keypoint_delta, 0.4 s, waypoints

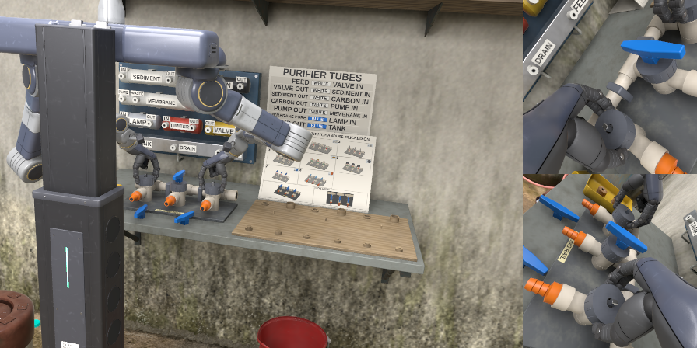R -135 491 1611, 1 100 0, -94 1 35, 50, tips 15 13 124, 24 79 125, 6 78 125, -10 43 56, -22 42 51. L -380 491 1663, -1 100 0, -65 -1 -76, 50, tips 16 -14 124, 24 -79 125, 6 -78 125, -10 -43 56, -22 -42 51. Base. Camera 582, 2 26 97, 100 -7 0

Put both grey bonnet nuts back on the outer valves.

R500503500461499476537499523t502520497i499490499m500490498r500499500l500500500 L499503499493501544511501456t501480497i499510499m500508498r500501500l501500500 B500500500
